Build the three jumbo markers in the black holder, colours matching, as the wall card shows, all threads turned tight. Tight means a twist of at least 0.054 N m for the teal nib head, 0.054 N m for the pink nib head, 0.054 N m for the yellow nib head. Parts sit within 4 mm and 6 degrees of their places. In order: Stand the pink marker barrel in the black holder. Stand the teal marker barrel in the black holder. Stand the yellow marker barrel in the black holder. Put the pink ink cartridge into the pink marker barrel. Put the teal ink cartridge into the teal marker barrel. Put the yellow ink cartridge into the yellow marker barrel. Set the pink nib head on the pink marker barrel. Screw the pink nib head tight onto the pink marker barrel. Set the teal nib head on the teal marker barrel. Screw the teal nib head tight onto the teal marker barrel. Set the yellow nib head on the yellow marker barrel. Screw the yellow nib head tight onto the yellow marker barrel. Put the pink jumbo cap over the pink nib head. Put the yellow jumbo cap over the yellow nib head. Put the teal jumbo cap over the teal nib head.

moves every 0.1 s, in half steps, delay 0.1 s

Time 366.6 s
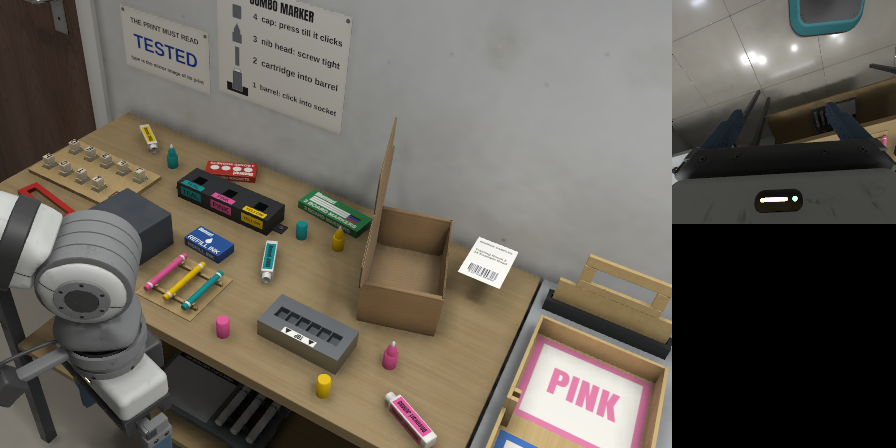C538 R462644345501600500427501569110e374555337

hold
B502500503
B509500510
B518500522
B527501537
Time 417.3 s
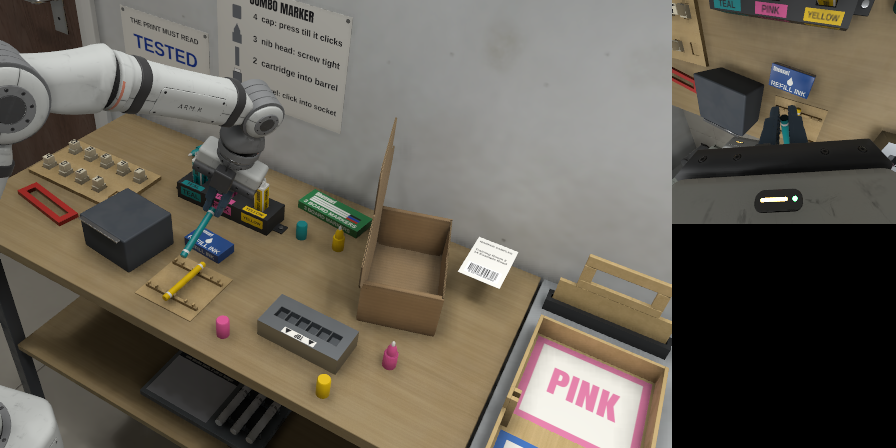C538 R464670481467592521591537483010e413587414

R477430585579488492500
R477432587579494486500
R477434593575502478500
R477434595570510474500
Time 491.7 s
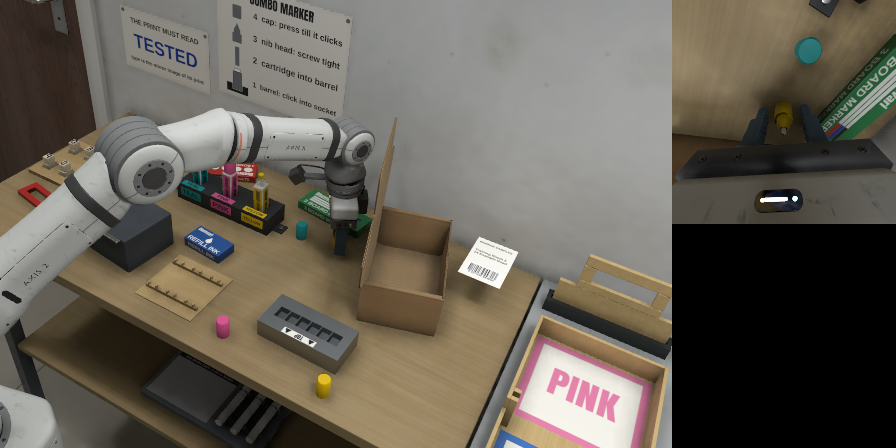C538 R524699487502600500498500600042e447622436

R500498500500500500460
R499498498500500500460
hold
hold
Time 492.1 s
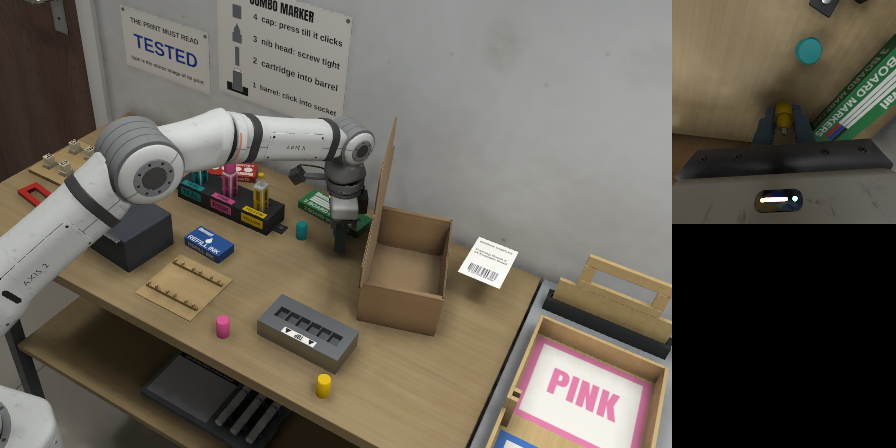C538 R524699487502600500498500600022e447621436

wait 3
R500486500
R500470500500496500500
R491452498500480500500
R480444493500458500500
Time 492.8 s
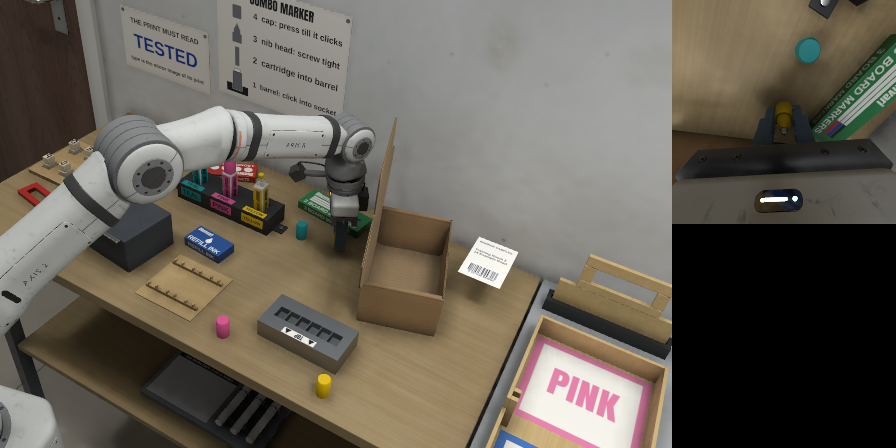C538 R523693487503600501492500600022e446620435

R462444489500428500500
R449448488500404500500
R444458492500390500500
R447462495500386500500
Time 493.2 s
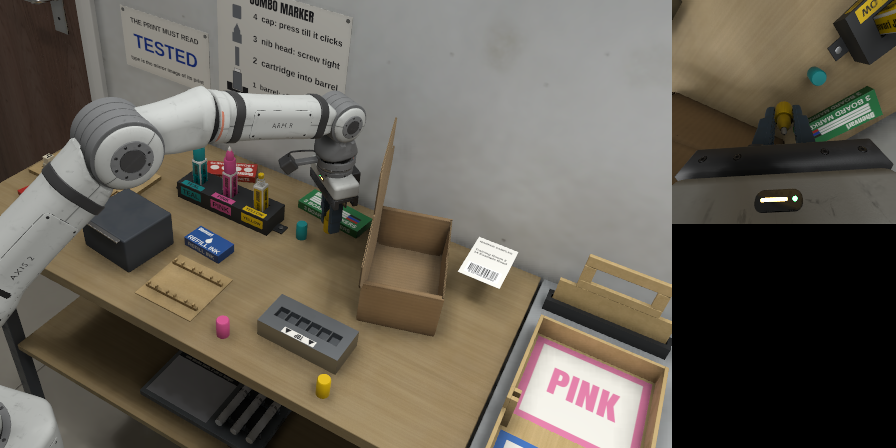C538 R516684485503600502444500583022e438609431

R450468499498384501500
R452468500498384501500
R453470502498384501500
R454470506500384500500
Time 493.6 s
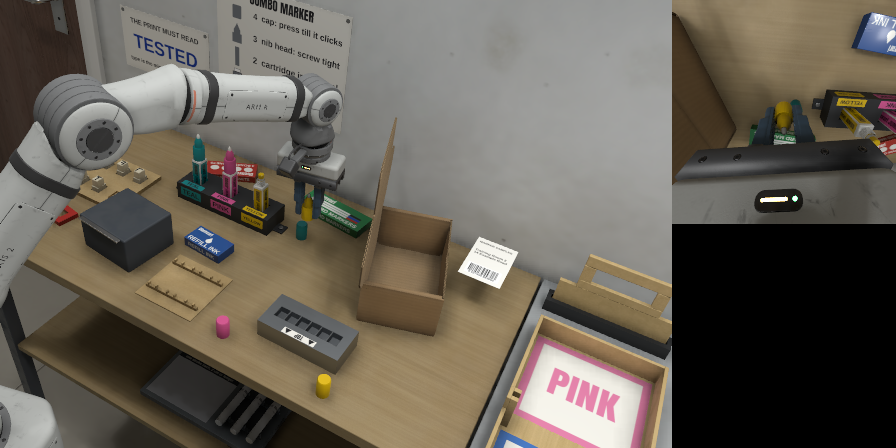C538 R505677485501600502401501516022e431602428

R455470510500384500500
R457472511500384500500
R458472515500384500500
R458472521500384500500
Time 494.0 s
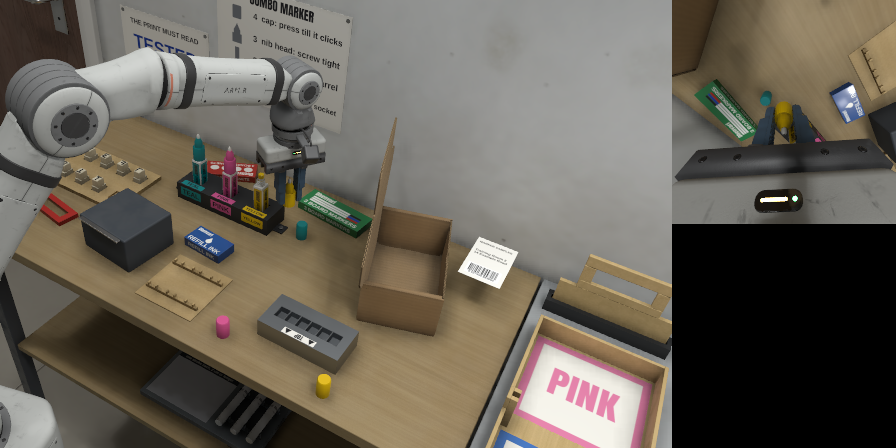C538 R496671487500600502421501438022e425598427

R459470525498384501500
R461470531498384501500
R465472542500384500500
R470478551501388502500
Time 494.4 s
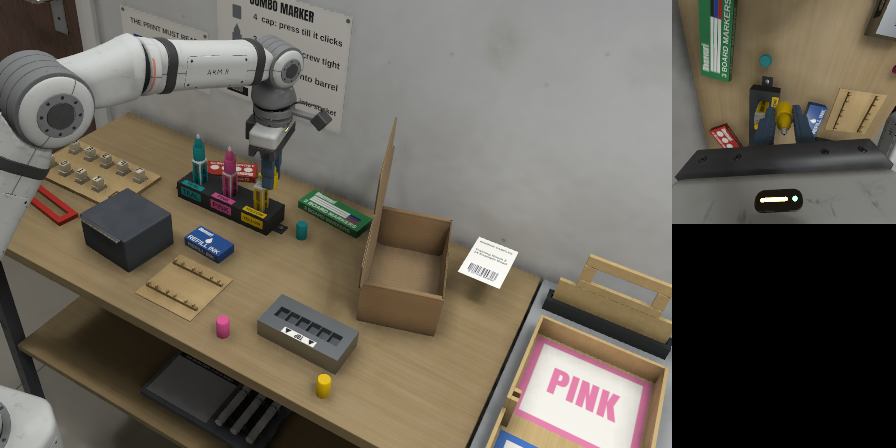C538 R487665494500600500502500400022e421597430

R480494557501398502500
R492510556500414500500
R499522535500444500500
R502526514500474500500
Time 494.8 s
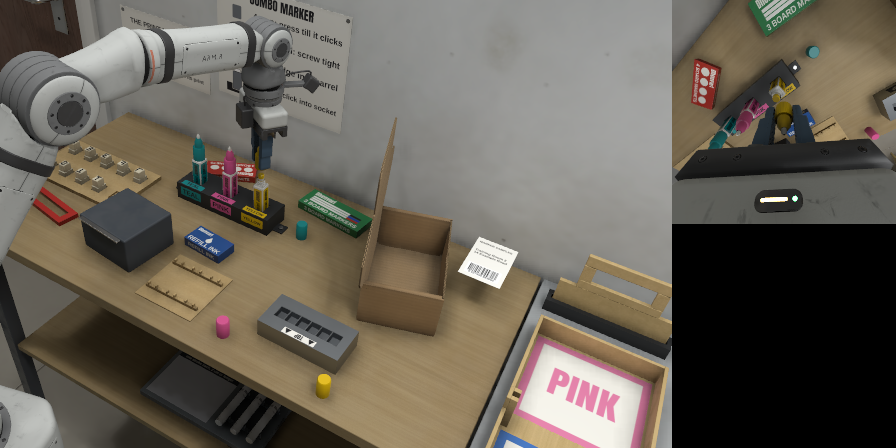C538 R485665504500600499556499417022e422602437

R501516502502492499500
hold
hold
R500500500500500500500
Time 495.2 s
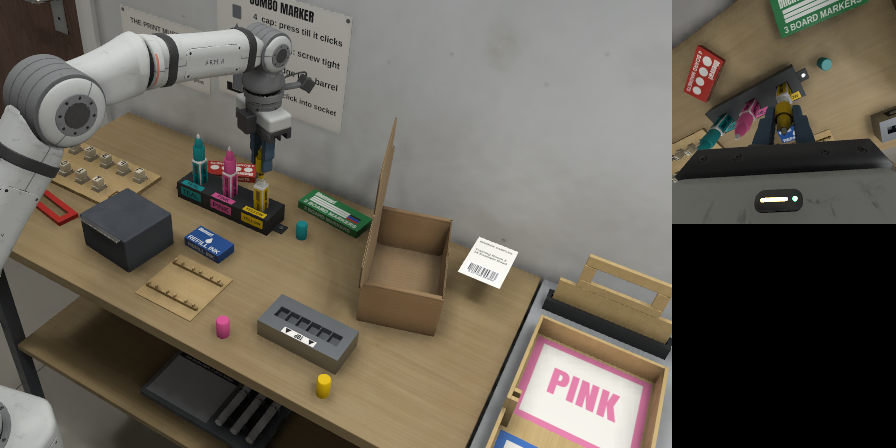C538 R485668505500600500561500421022e422602437

R500502500
R500504500
R501508498
R501516498
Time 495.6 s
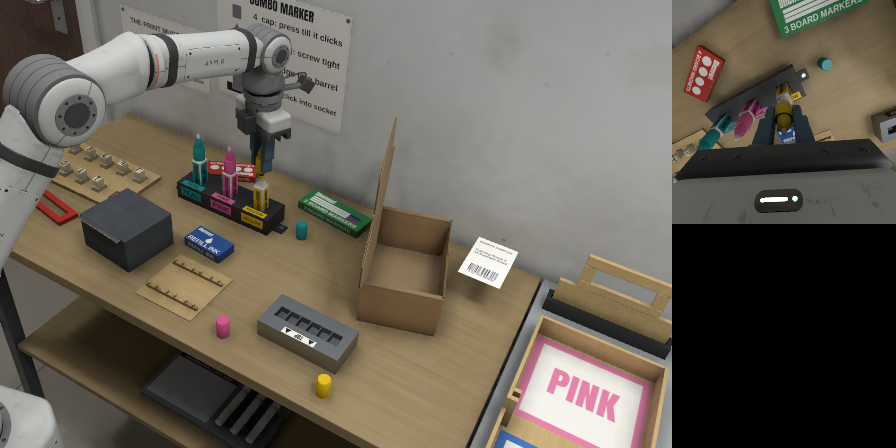C538 R485669505500600499561500421022e422602437

R500520500
R500522500
R500524500
R500522500
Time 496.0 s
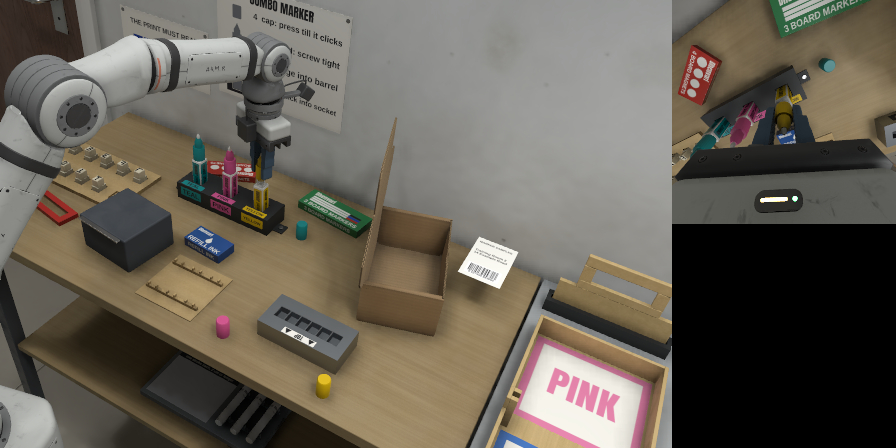C538 R485673505500600499561500421022e423602437

R500518500
R500520500
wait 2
R500506500499500502500
R500492500
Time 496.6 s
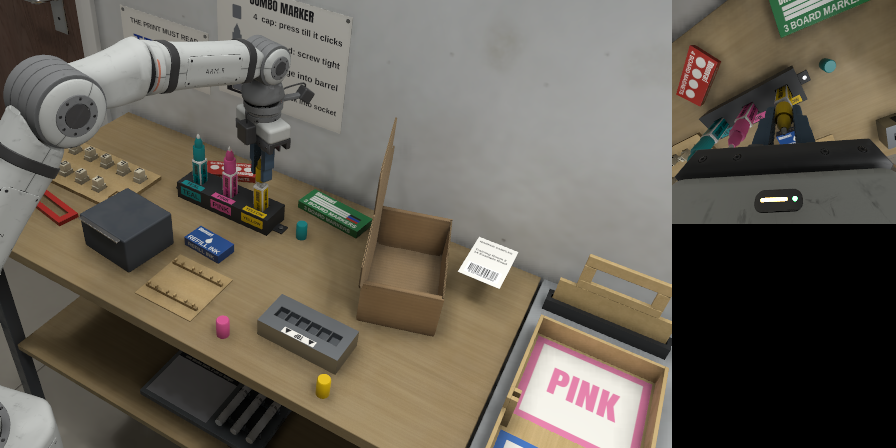C538 R485673505500600500561500421022e423602437

R500484500499500502500
R498478499
R499484498
R500490500
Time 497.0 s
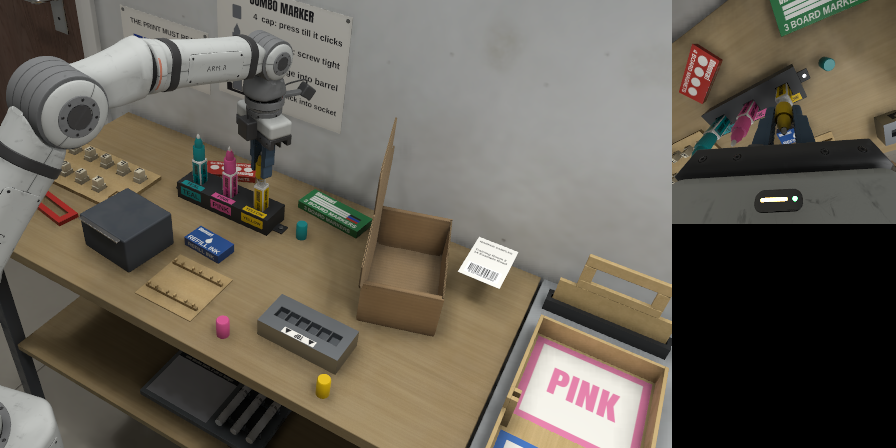C538 R485670505498600499561500421022e423602437

hold
R500498500
hold
hold
R500494500
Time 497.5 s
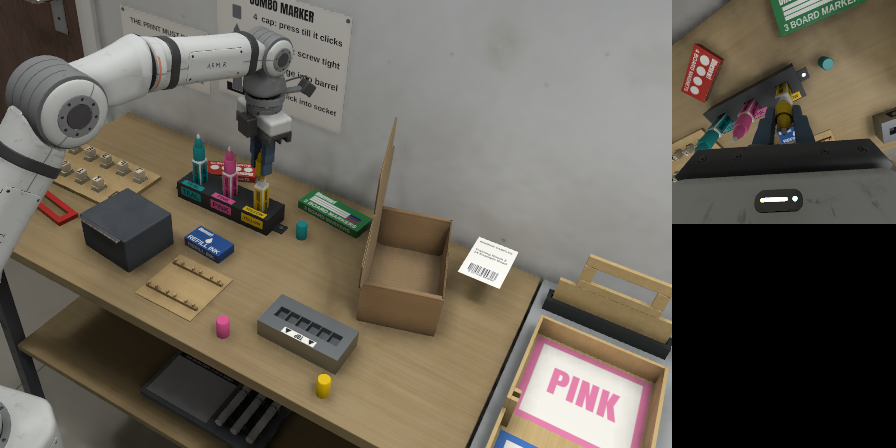C538 R485669505498600499561500421022e423602437

R500490500
R500492500499500498500
R500498500501500498500
R500504500
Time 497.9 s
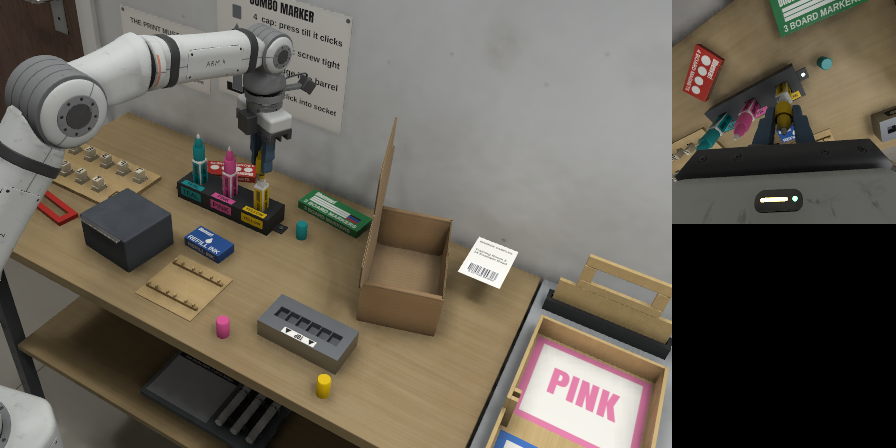C538 R485668505499600499561500421022e423602437

R500508500
R500514500
R500518500
R500522500
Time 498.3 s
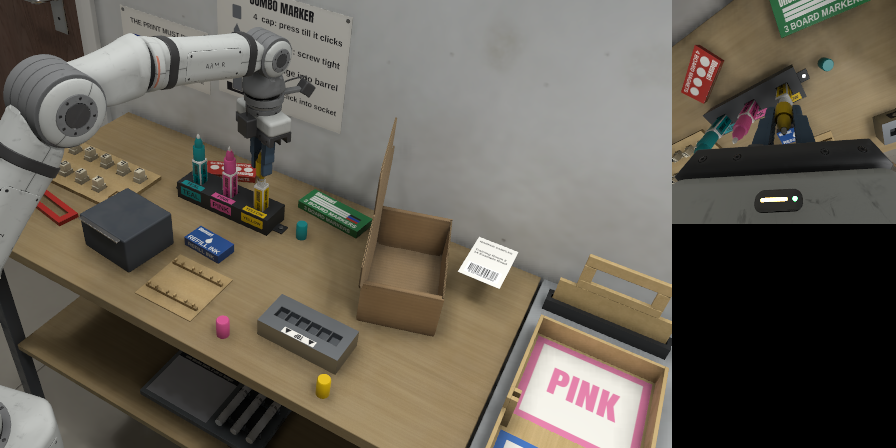C538 R485671505500600500561500421022e423602437

R500524500
R500522500
R500516500
R500510500
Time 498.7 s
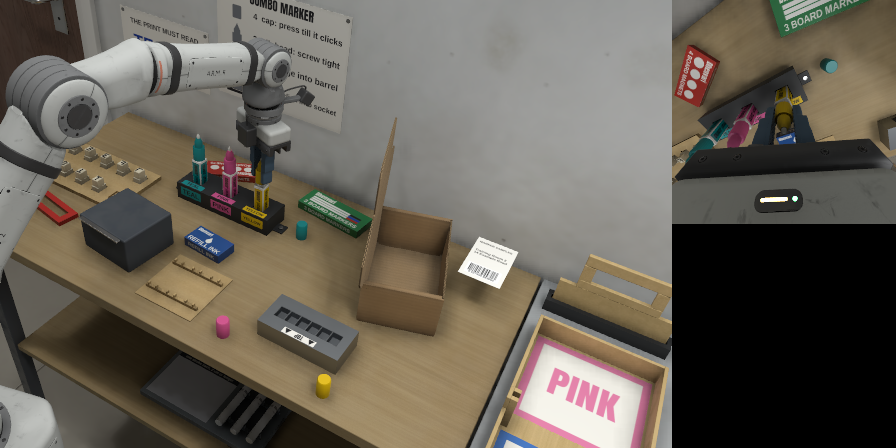C538 R485675505500600499561500421022e423602437

hold
hold
R500506500500532500500
R500506500500566500500
R500506500500594500500
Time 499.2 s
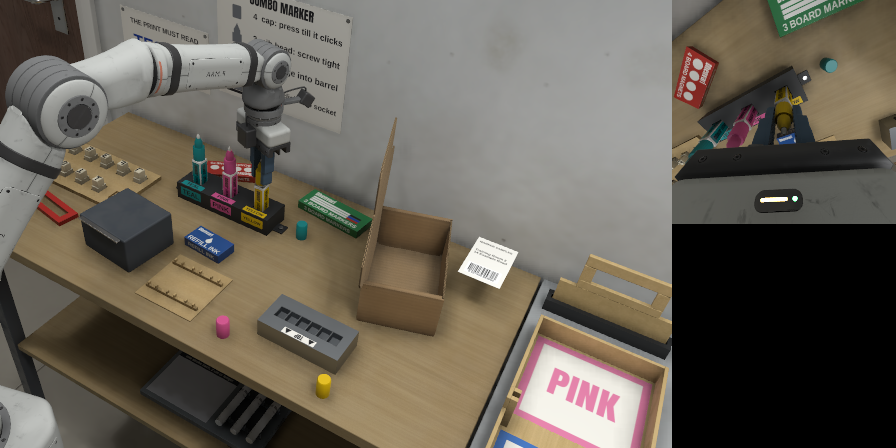C538 R485675505500600500550500413022e423602437

R500506500500610500500
R500506500500618500500
R500506500500618500500
R500506500500618500500
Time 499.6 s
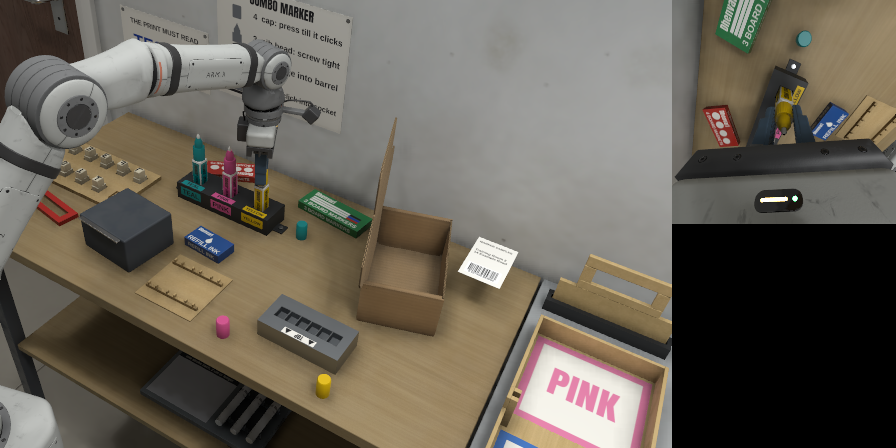C538 R485675505500600501466501406022e423602437

R500506500500620500500
R499506498498620501500
R499506498498620501500
R499506498498618501500
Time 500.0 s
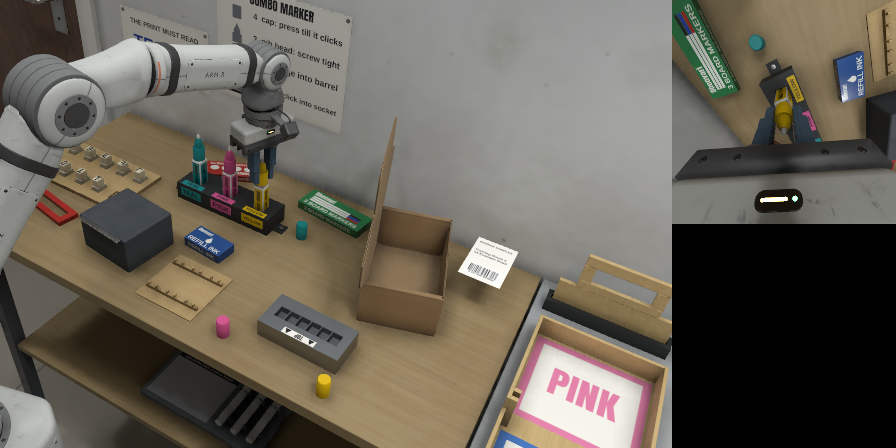C538 R485675505500600502408501462022e422601436

R499506498498618501500
R499506498499620502500
R499506498501620502500
R499506498498620501500
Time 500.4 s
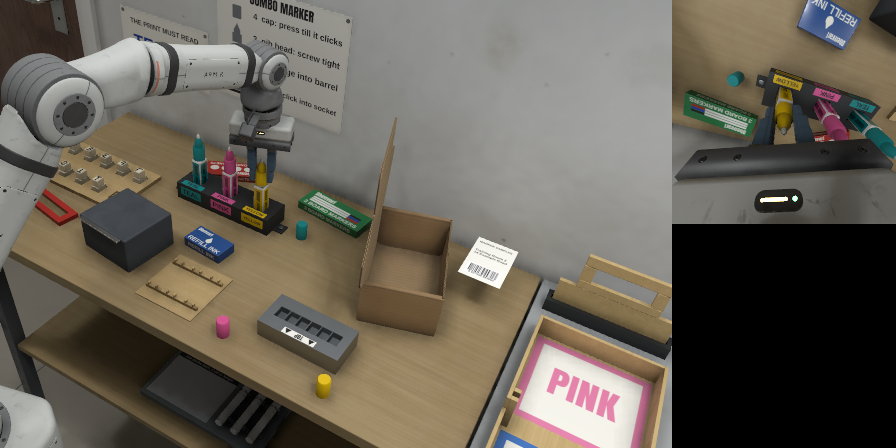C538 R485675505501600502406500533022e422601436

R498506499498618501500
R498506499499618502500
R498506499501620502500
R498506499501620502500
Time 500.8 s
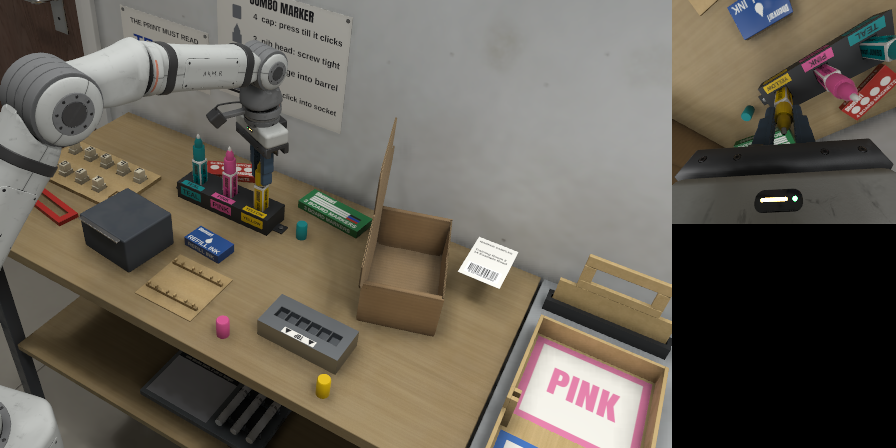C538 R485675505502600502461500592022e422601436

R498506499499620502500
R498506501499618502500
R498506501501618502500
R498506501501618502500
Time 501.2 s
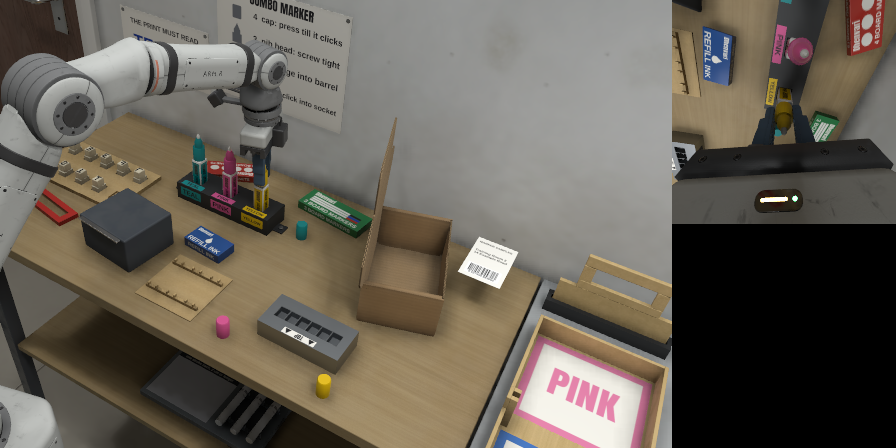C538 R485675505502600500551499586022e422602437

R498506501501620502500
R498506501501620502500
R498506501500620500500
R498506501500618500500
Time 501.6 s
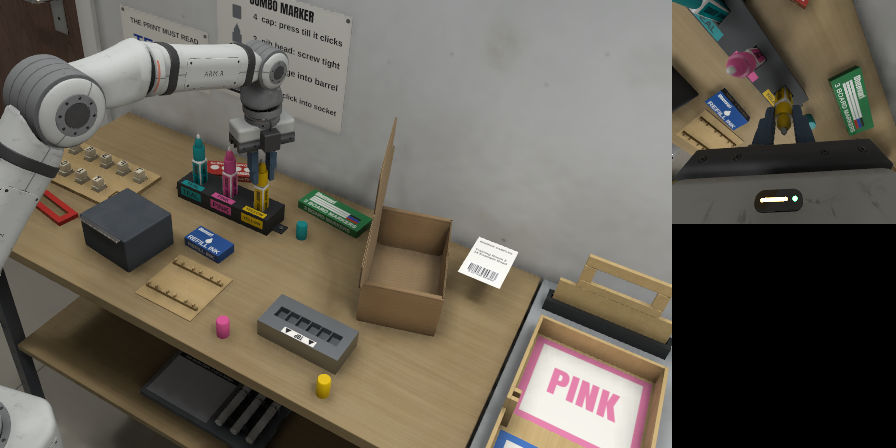C538 R485675505502600499596499529022e422602437

R498506501500616500500
R500506500501598502500
R500506500501574502500
R500506500500542500500
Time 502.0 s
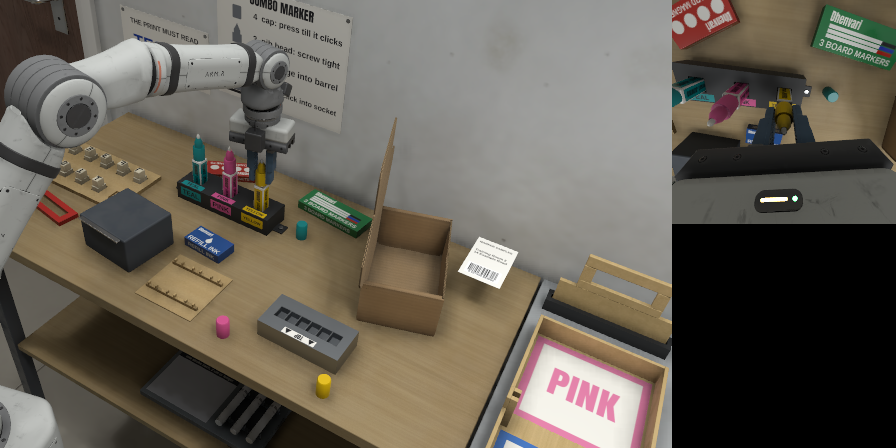C538 R485675505500600499588500453022e423602437

hold
hold
hold
R500506500500500500510
hold
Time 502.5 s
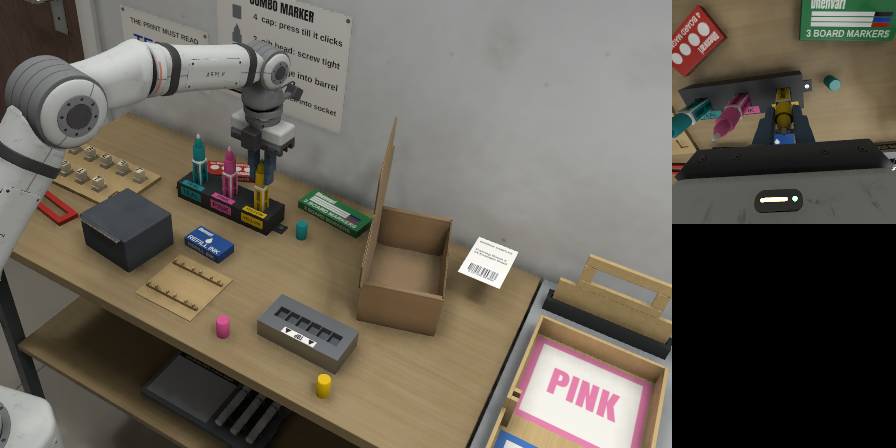C538 R485675505500600499585499447022e423602437

hold
hold
R500496500500480500500
R500494500500442500500
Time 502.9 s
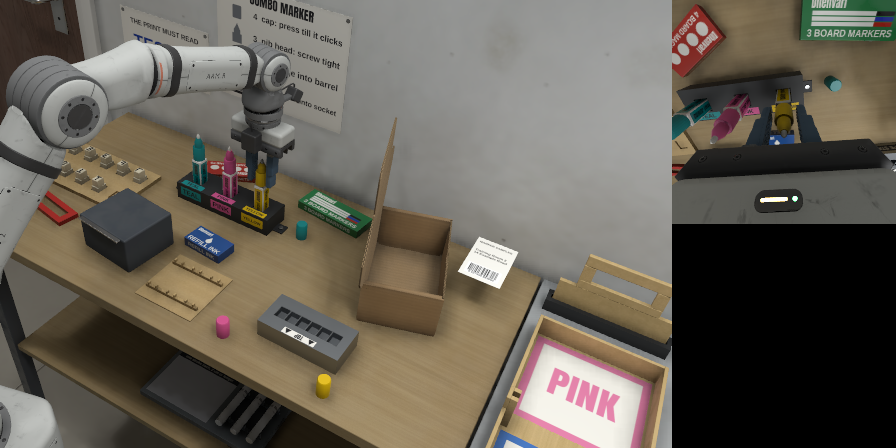C538 R485676505500600499585499448032e423602437

R500494500498408501500
R499496498498390501500
R500498500500384500500
R500500500500382500500
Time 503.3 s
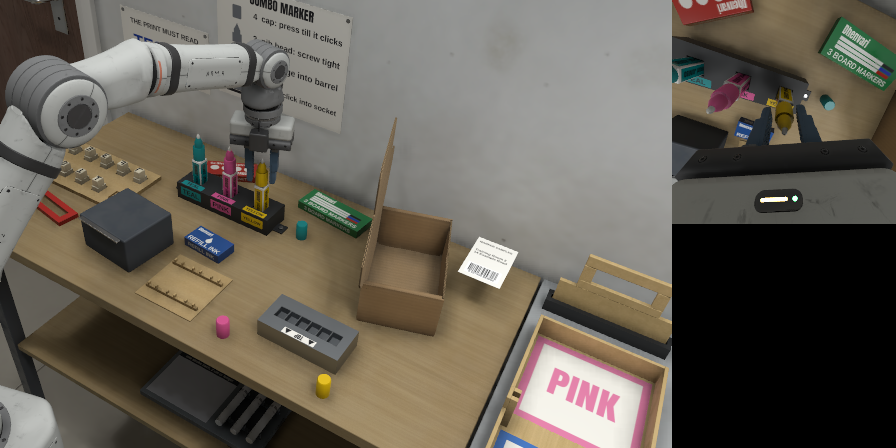C538 R485676505501600498599499510032e423602437

R500498500500382500500
R500500500500382500500
R500500500501382502500
R500500500500382500500
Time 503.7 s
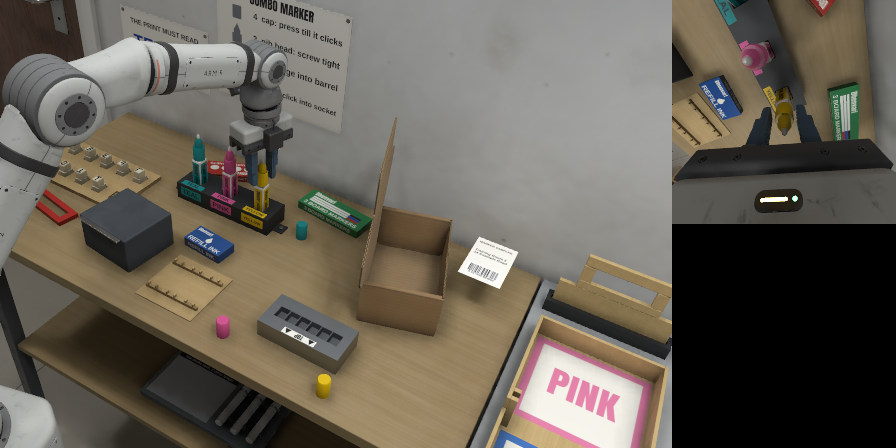C538 R485675505503600500559499581032e422602437

R500500500500382500500
R500500500500382500500
R500500500498382501500
R500500500500382500500
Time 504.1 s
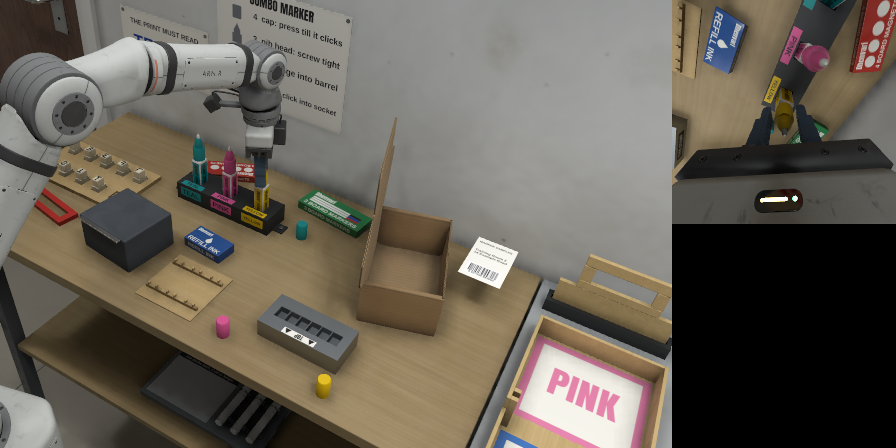C538 R485675505502600501470500595032e422601436

R500500500500382500500
R500500500500382500500
R500500500500388500500
R498498501500398500500
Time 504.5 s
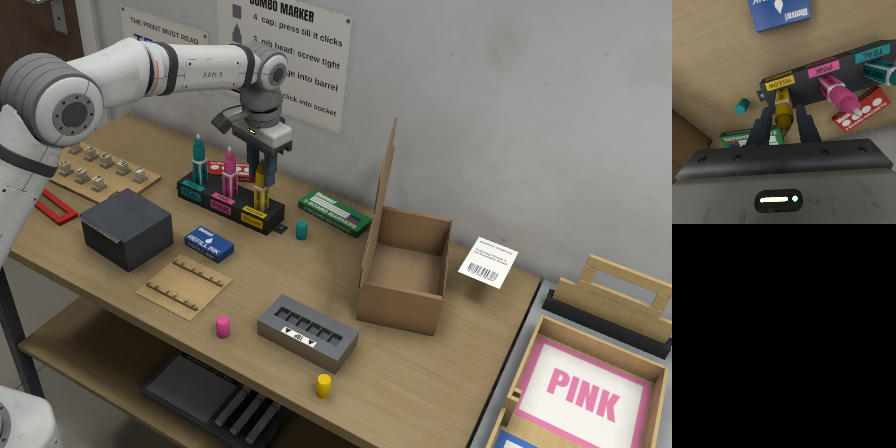C538 R485675505501600502410500543032e422601436

R500498500500426500484
R500500500500462500500
hold
hold
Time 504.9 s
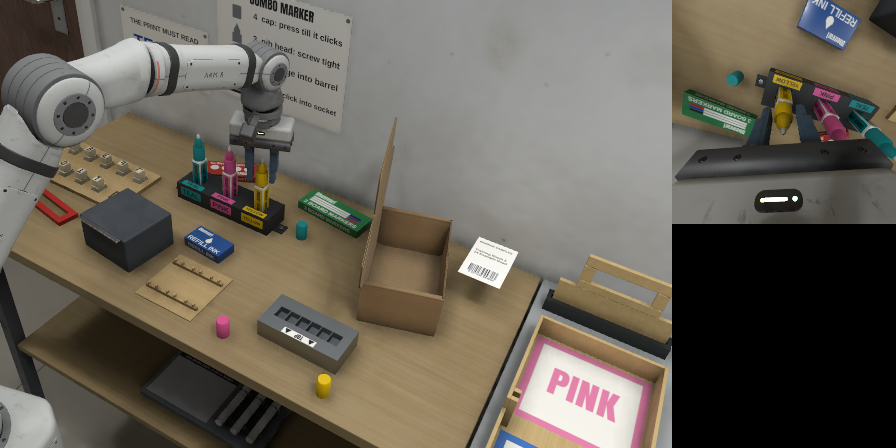C538 R485675505501600502400501510023e422601436

hold
hold
R500500500500522500493
R500500500500560500504
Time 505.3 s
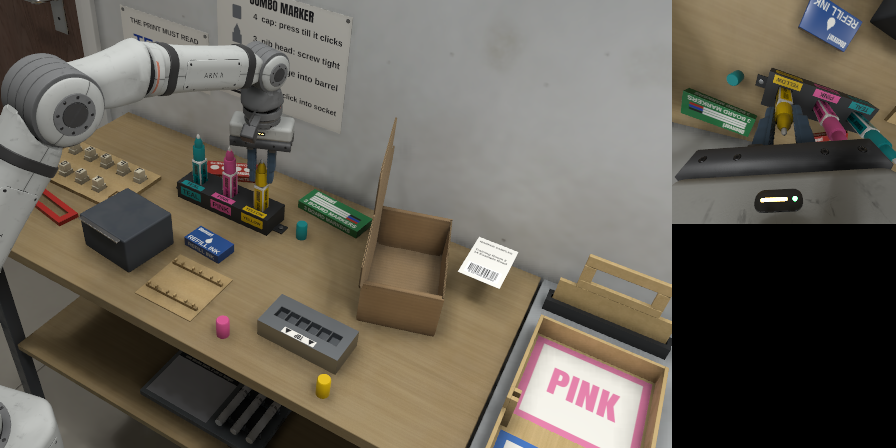C538 R485675505501600502401501515022e422601436

R500500500500592500500
R500500500500608500500
R500500500500614500500
R499500498500618500500
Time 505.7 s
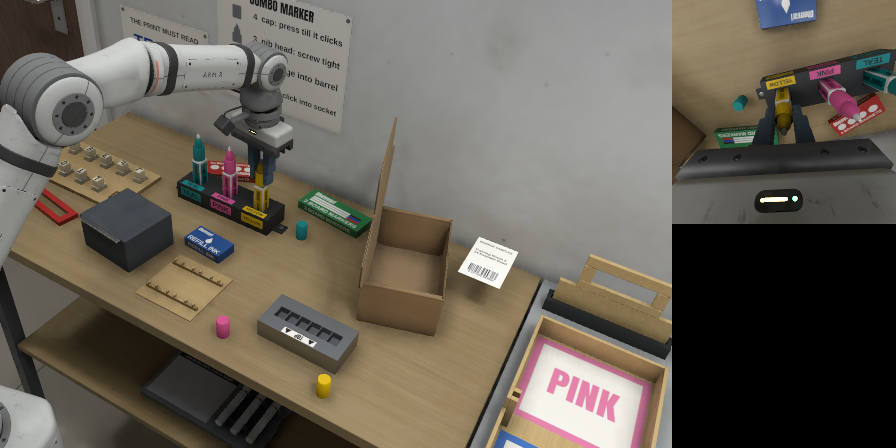C538 R485675505502600502435500576022e422601436

R499500498500618500500
R499500498500618500500
R499500498498618501500
R499500498499618502500
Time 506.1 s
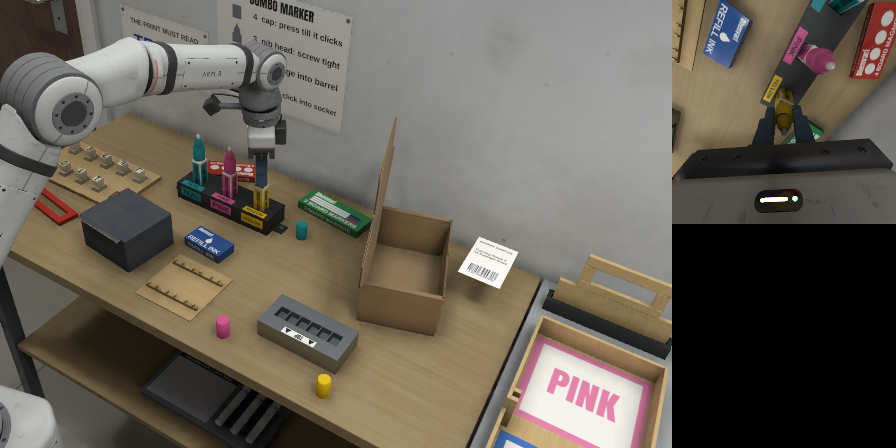C538 R485675505503600500513499599022e422601436

R499500498501618502500
R499500498500618500500
R498500499498618501500
R498500501498618501500
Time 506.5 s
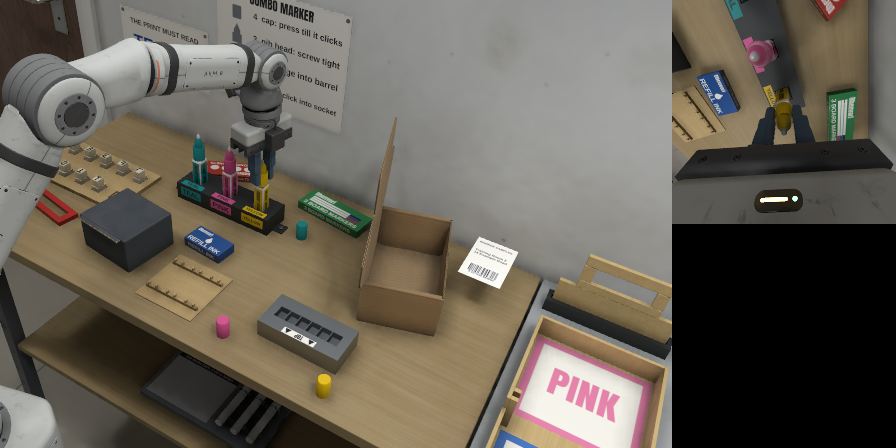C538 R485676505502600499588499548022e422602437

R498500499500618500500
R498500499500618500500
R499500498501612502500
R500500500501602502500
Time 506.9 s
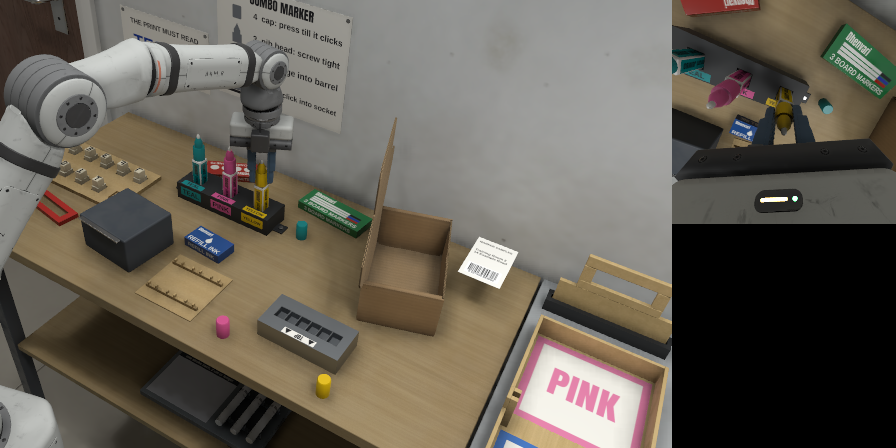C538 R485676505501600499598499479022e423602437

R500500500498576501510
R498500501498538501500
hold
hold
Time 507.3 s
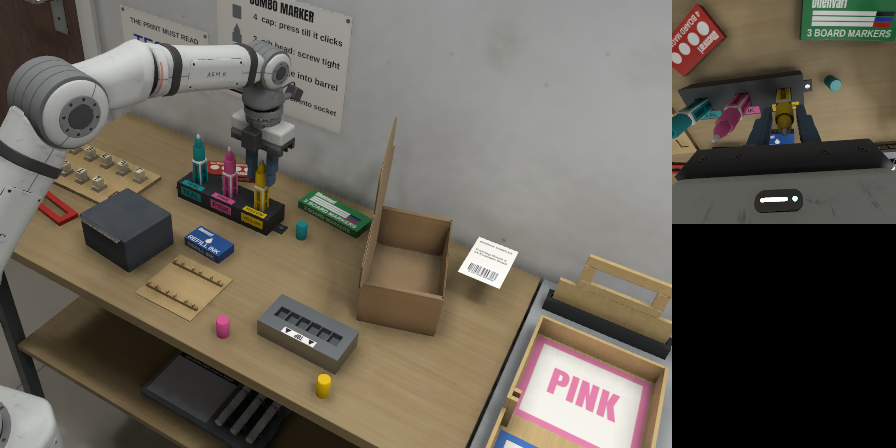C538 R485676505500600499585500447032e423603438

R499498498500478500500
R500500500500442500500
R500500500500408500500
R502500499500390500500
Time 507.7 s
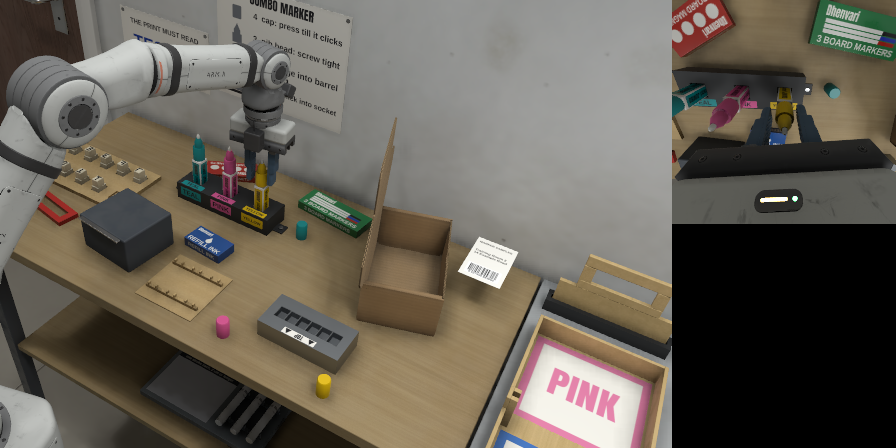C538 R485676505500600498598499480032e423603438

R502498499500384500500
R500498500500384500500
R500500500500382500500
R500500500501382502500
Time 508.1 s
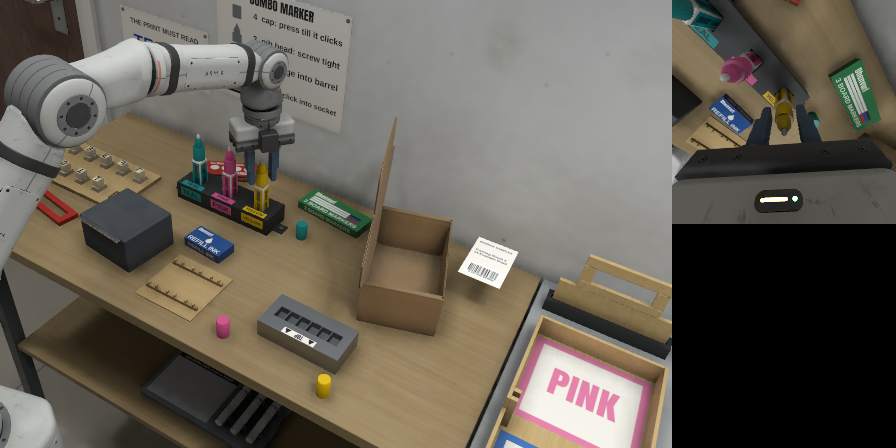C538 R485676505502600499575499567032e422602437

R500500500501382502500
R500500500500382500500
R500498500500382500500
R500498500500382500500
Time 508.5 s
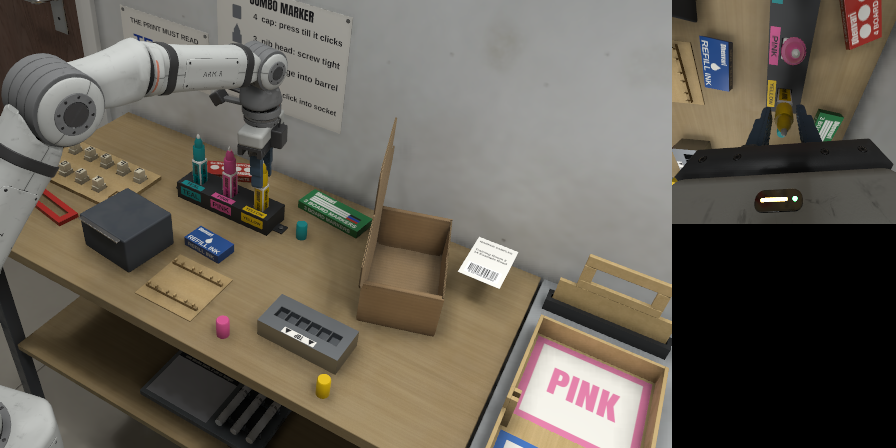C538 R485675505503600500511500599032e422601437

R500500500500382500500
R500500500500382500500
R500500500500382500500
R500500500500382500500
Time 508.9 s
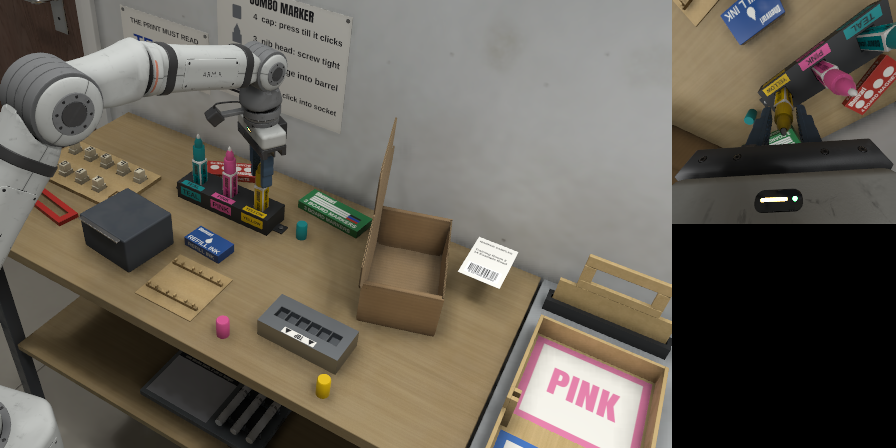C538 R485676505502600502434500575032e422601436

R500500500500388500500
R500500500500398500500
R500500500500426500484
R499500498500462500500
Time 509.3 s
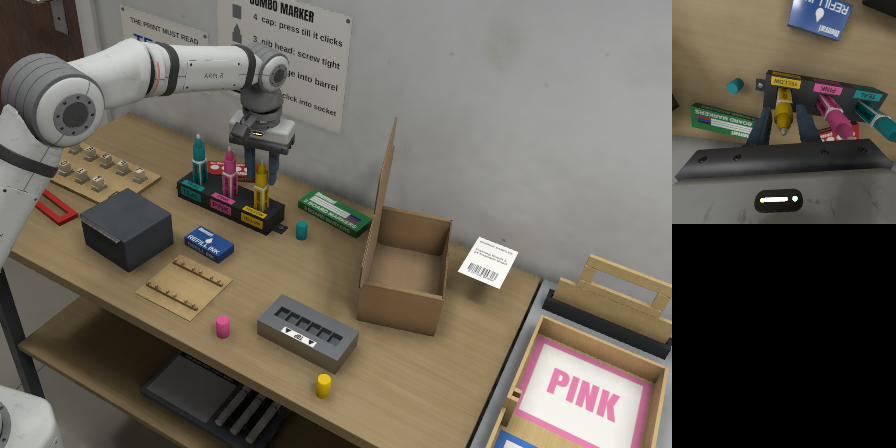C538 R485676505501600502401501512027e422601436

hold
R500500500
hold
R500500500500502500493
R500500500500522500504
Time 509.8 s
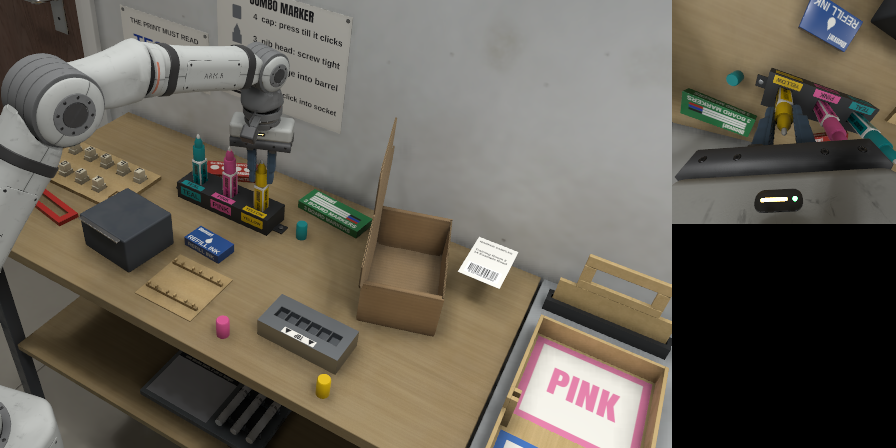C538 R485676505501600502401501510022e422601436

R500500500500558500500
R500500500500590500500
R500500500500608500500
R500500500500616500500
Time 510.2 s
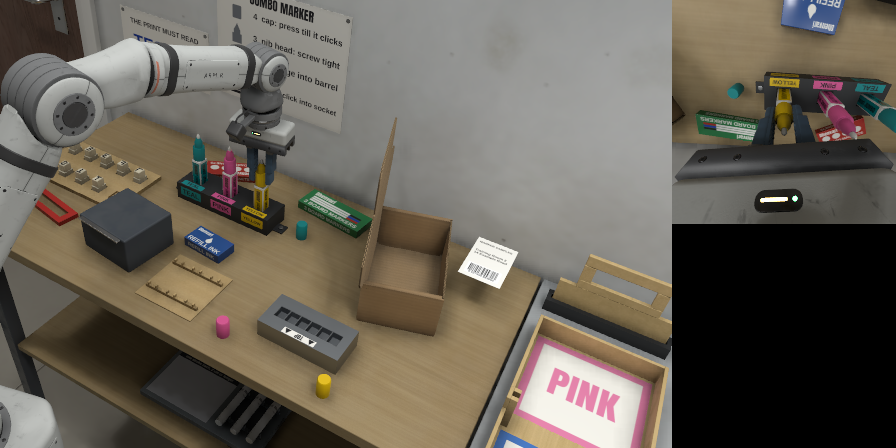C538 R485676505502600502415500553022e422601436

R499500498500618500500
R499500498500618500500
R499500498500618500500
R499500498498618501500
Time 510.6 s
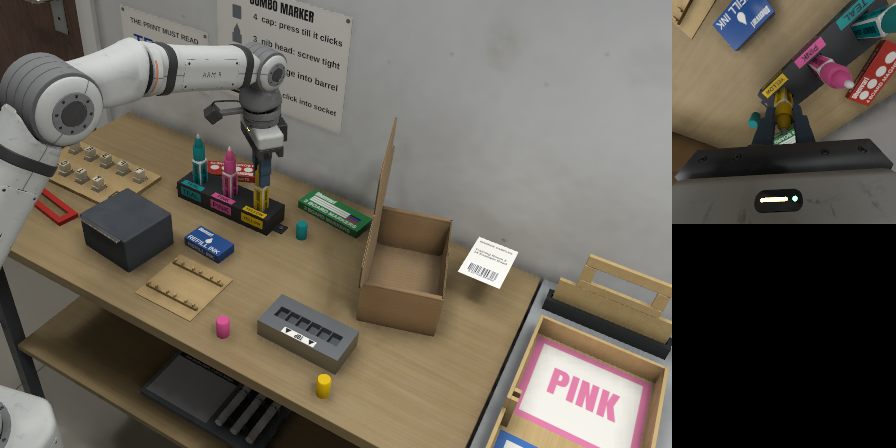C538 R485676505503600501482499598022e422601436

R499500498498618501500
R499500498500618500500
R499500498500618500500
R499500498501618502500
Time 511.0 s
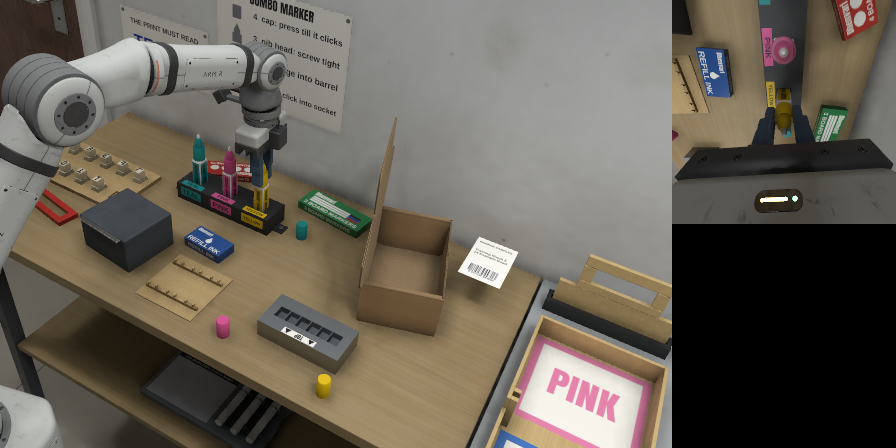C538 R485676505503600500569499573022e422602437

R499500498501618502500
R498500499498618501500
R498500501498618501500
R498500501498612501500
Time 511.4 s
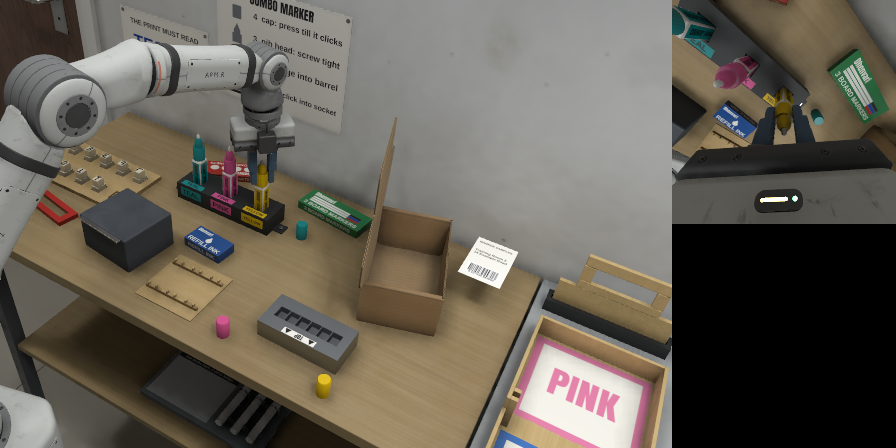C538 R485676505501600499600499508022e423602437

R498500499500602500500
R498500499500576500500
R498498501500540500500
hold
